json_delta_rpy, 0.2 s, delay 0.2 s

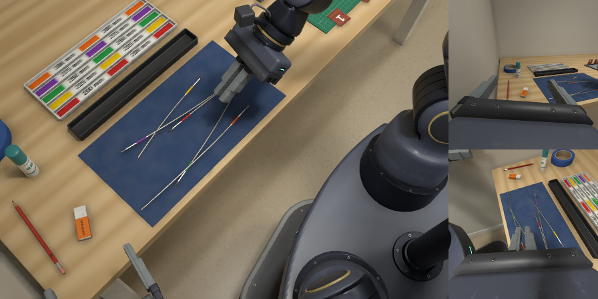R 406 -38 916, 29 65 -70, 91 -42 -2, 7. L 398 336 942, 90 -43 -7, -43 -90 -7, 110. Camera 178 339 1612, 22 -37 -90, -85 -52 0

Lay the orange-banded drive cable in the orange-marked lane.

{"right": {"position": {"x": -3.5, "y": 9.6, "z": -21.2}, "rotation": {"roll": -5.6, "pitch": 1.6, "yaw": 5.3}, "grip": 0.08}, "left": {"position": {"x": 0.2, "y": 0.3, "z": -0.2}}}
